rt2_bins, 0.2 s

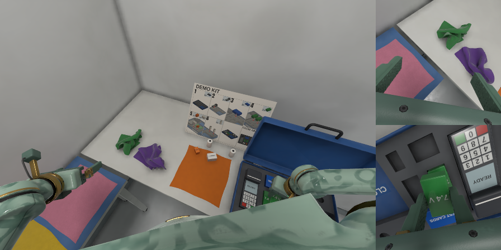R 160 -390 107, 1 -1 -100, 70 71 0, 36. L 353 298 278, 67 0 -74, -1 -100 -1, 110. Base. Head -12 52. Camera 95 -15 749, 61 -12 -78, -20 -98 0

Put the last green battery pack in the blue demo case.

0 117 107 122 128 128 149 182 128 128 128 128 128 128 0 128 128 128 128 128
